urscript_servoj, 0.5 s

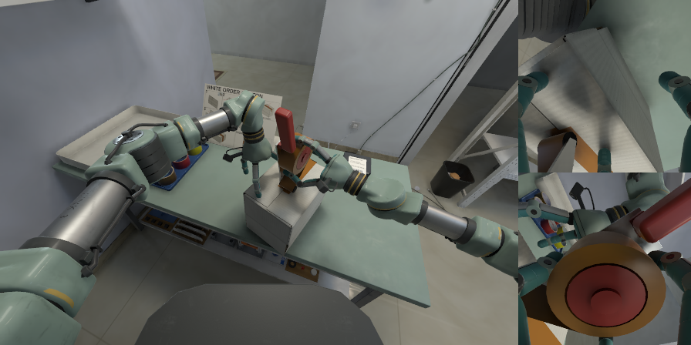R joints 45 56 -63 118 -33 -6 146, 539 -109 333, 64 77 1, 56 -47 69, 99, tips 0 -56 146, 51 30 147, -49 31 147. L joints 81 7 -82 61 -124 107 70, 566 -11 209, -12 -15 -98, 62 76 -20, 131, tips 0 73 147, 64 -38 147, -64 -37 147. Torso joints 474. Base. Head 0 46. Camera 104 -2 711, 70 0 -72, 0 -100 0
servoj([0.7792, 0.9767, -1.1081, 2.0535, -0.5728, -0.1118, 2.5440]) # right
rq_move(77) # right
set_thumb([0.000, -0.056, 0.146]) # right
set_index([0.051, 0.030, 0.147]) # right
set_middle([-0.049, 0.031, 0.147]) # right
servoj([1.4059, 0.1231, -1.4380, 1.0645, -2.1690, 1.8604, 1.2232]) # left
rq_move(20) # left
set_thumb([0.000, 0.073, 0.147]) # left
set_index([0.064, -0.038, 0.147]) # left
set_middle([-0.064, -0.037, 0.147]) # left
set_torso([0.474])
set_base([0.000, 0.000, 0.0000])
set_head([-0.0006, 0.8001])

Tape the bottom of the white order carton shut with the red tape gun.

servoj([0.9036, 0.9337, -1.4310, 2.3438, -0.4550, -0.5809, 2.3839]) # right
rq_move(104) # right
set_thumb([0.000, -0.021, 0.139]) # right
set_index([0.004, 0.000, 0.132]) # right
set_middle([-0.004, 0.001, 0.132]) # right
servoj([1.3971, 0.1209, -1.4490, 1.0751, -2.1900, 1.8476, 1.2440]) # left
rq_move(46) # left
set_index([0.061, -0.030, 0.149]) # left
set_middle([-0.062, -0.033, 0.148]) # left
set_torso([0.472])
set_base([0.000, 0.000, 0.0003])
set_head([0.0018, 0.7999])
